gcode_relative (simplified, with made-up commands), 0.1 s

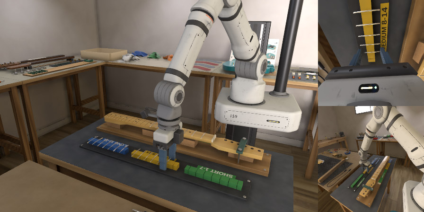R 549 -217 27, 1 0 -100, -99 14 -1, 54. Base. Camera 1168 -18 456, -88 -32 -35, -35 94 0

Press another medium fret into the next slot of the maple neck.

G91 G1 X0.2 Y0.0 Z1.7 A0.0 B0.0 C0.0 S46.7
